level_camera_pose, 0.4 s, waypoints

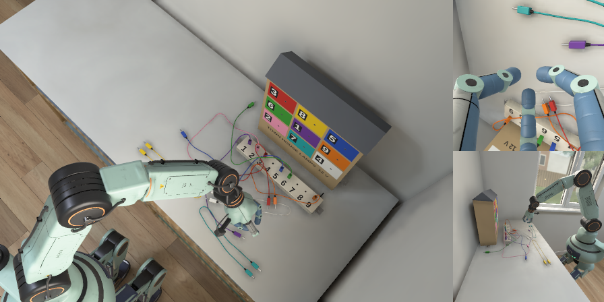R 89 1176 245, 38 87 -31, -32 44 84, 22, tips 0 -19 146, 17 9 147, -17 10 146. Base. Camera 1284, 1 92 38, 100 -1 0
R522794311538587469468544584022t500500500i500500500m500500500 B500500500

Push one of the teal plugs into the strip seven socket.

R515802298550573454449568553023i500501500
